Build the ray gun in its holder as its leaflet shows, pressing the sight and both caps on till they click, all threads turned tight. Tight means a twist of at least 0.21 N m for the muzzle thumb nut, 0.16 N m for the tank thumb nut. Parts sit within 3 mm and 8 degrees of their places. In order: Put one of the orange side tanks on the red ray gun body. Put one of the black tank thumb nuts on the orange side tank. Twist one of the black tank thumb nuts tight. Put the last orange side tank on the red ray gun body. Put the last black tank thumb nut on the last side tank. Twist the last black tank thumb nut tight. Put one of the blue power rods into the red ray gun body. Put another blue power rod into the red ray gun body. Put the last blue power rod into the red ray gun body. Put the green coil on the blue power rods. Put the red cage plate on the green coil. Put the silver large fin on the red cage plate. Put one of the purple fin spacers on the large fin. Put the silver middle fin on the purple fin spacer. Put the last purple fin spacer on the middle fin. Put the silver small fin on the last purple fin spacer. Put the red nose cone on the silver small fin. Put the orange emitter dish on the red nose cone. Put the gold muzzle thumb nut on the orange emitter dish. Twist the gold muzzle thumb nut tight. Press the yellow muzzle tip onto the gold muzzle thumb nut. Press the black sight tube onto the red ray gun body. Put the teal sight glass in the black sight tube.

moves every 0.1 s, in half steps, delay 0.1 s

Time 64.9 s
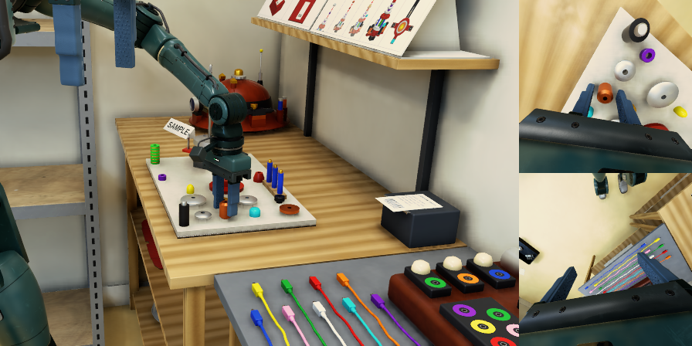C519 R462524404500600501520499598110e418480343 L487619541499600501438499579040e436527582

L500500500500500500476
hold
hold
hold
L500498500
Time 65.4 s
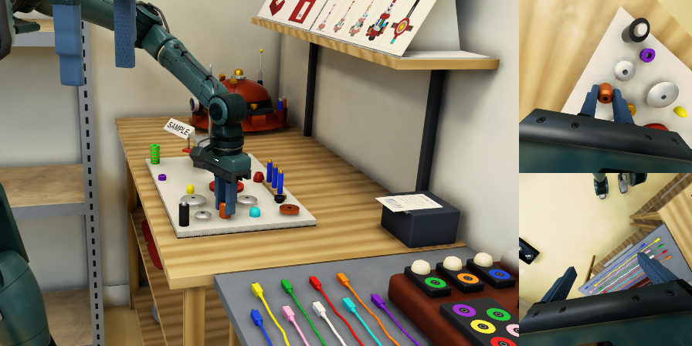C519 R462524404500600501520499598110e418480343 L487619541499600501438499579025e436527582

L500484500500498500500
L500468500500496500500
L497454503500492500500
L491450508500486500500
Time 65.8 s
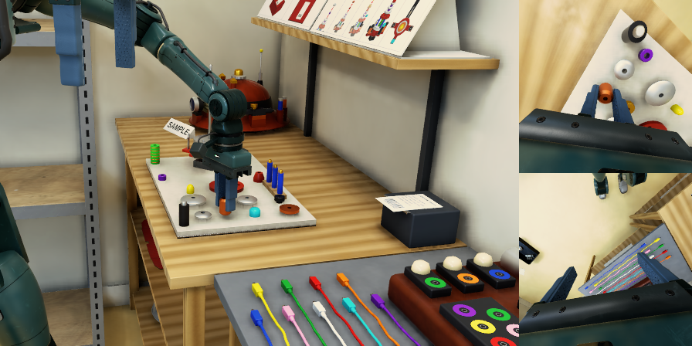C519 R462524404500600501520499598110e418480343 L487615541499600501437499577025e435525583

L474462519500480500500
L454478535498476501500
L431486552498472501500
L417484563500468500500
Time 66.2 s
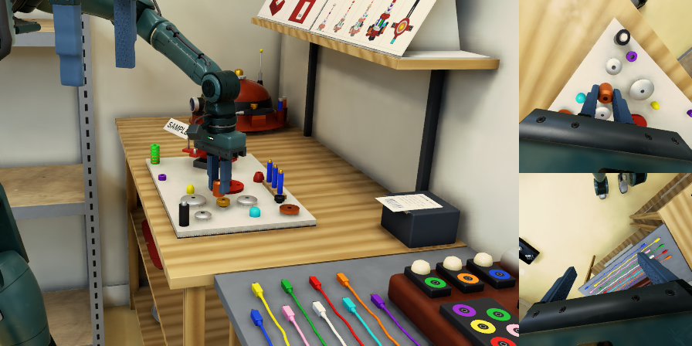C519 R462524404500600501520499598110e418480343 L480608546499600500426499567025e427516589

L411484568500464500500
L409484569500464500500
L409486569500464500500
L411486568501464502500e436424504
